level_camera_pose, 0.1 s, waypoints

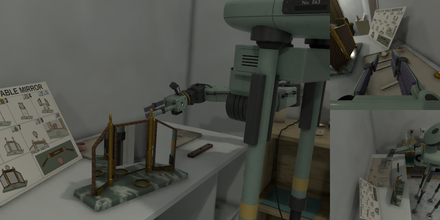R -37 278 1258, -77 26 -58, -59 4 81, 34. Base. Camera 428, 1 21 98, 100 -5 0
R491569564423526442441504581034 B500500500

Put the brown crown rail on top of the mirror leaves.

R466573556434520428431522569034 B499500500
